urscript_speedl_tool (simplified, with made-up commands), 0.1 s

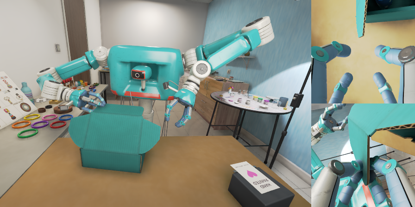R -213 216 563, 97 24 -6, -9 56 83, 3, tips 0 -7 122, 10 0 123, 0 9 124, -8 0 122. L 79 229 480, -43 84 -33, -59 1 81, 47, tips 0 30 123, 31 0 122, 0 -31 123, -30 0 123. Base. Camera 425, 2 32 95, 100 -6 0

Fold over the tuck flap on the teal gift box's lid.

right: speedl(in_tool([0.000, 0.000, 0.000, 0.00, 0.00, 0.00]), a=5)
right: rq_move(239)
right: set_thumb([0.000, -0.014, 0.001])
right: set_index([0.017, 0.000, 0.002])
right: set_middle([0.000, 0.017, 0.002])
right: set_ring([-0.014, 0.000, 0.000])
left: speedl(in_tool([0.091, 0.111, 0.024, 0.22, 0.22, 0.20]), a=5)
left: rq_move(194)
left: set_thumb([0.000, -0.057, -0.023])
left: set_index([-0.088, 0.000, -0.022])
left: set_middle([0.000, 0.078, -0.023])
left: set_ring([0.080, 0.000, -0.032])
set_base([0.000, 0.000, 0.00])
